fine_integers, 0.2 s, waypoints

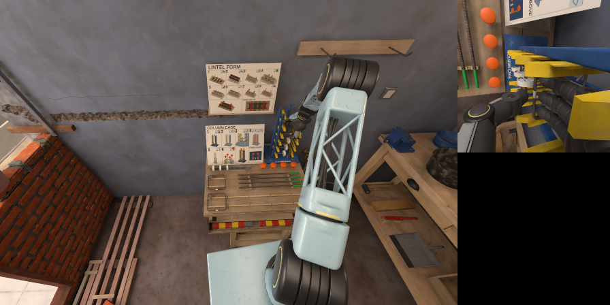R 839 -363 291, 32 -3 -95, 94 -12 32, 16, tips 0 -21 175, 30 18 178, 0 18 178, -30 18 178. Base. Camera 20 190 1079, 67 -11 -74, -16 -99 0
83871,-36345,29108,21630,19049,3252,1562,0,-2105,17528,3034,1764,17791,0,1786,17758,-3034,1779,17759,0,0,0

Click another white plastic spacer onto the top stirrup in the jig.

80420,-35883,30494,21565,19017,3338,3535,0,-3305,17528,3034,2863,17791,0,2886,17758,-3034,2879,17759,-6,0,-1
